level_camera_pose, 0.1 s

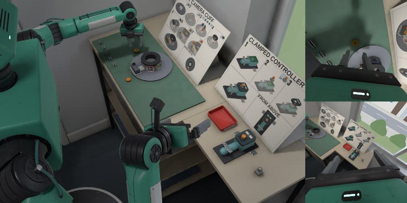R 60 709 525, 54 48 69, 83 -42 -36, 110. L -138 1085 1324, 8 100 3, 99 -8 -13, 40. Base. Camera 2023, -3 76 65, 100 4 0
R515677381554548569583458464110 L466771581508600503599492487040 B500500500

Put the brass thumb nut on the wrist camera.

R515677381554547569583458464110 L466777586502600501600498506040
